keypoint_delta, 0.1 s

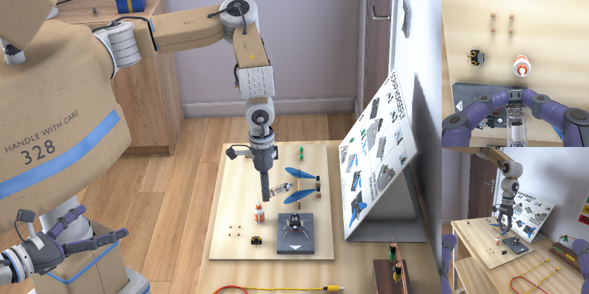R -297 701 870, 73 7 68, 68 -15 -72, 126, tips 0 -74 146, 0 74 147. L 19 923 1206, -1 100 -2, 1 2 100, 10, tips 0 13 145, 0 -13 145. Base. Camera 1030, -5 54 84, 100 10 0

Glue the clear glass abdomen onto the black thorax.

R500500500500500500500500500 L519504511491500462505497485t500482491i500527486 B500500500
